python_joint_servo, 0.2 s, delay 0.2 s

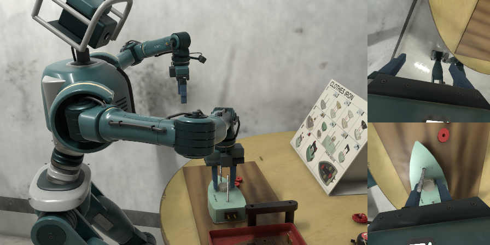R joints 94 40 -104 111 88 -78 -19, 416 -141 858, 0 0 -100, 100 0 0, 40. L joints 97 73 -77 126 -77 105 -126, 341 297 1009, 0 1 -100, 0 -100 -1, 110. Torso joints 344. Base. Camera 203 -1235 1467, 9 93 -35, 99 -10 -4
right.servo_j([1.633, 0.693, -1.819, 1.934, 1.540, -1.357, -0.336])
right.gripper.move(0.040)
left.servo_j([1.690, 1.275, -1.340, 2.193, -1.338, 1.834, -2.191])
left.gripper.move(0.110)
torso.move(0.344)
base.move(0.000, 0.000, 0.000)

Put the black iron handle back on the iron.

right.servo_j([1.650, 0.697, -1.805, 1.936, 1.562, -1.376, -0.332])
right.gripper.move(0.044)
left.servo_j([1.689, 1.276, -1.340, 2.194, -1.338, 1.833, -2.191])
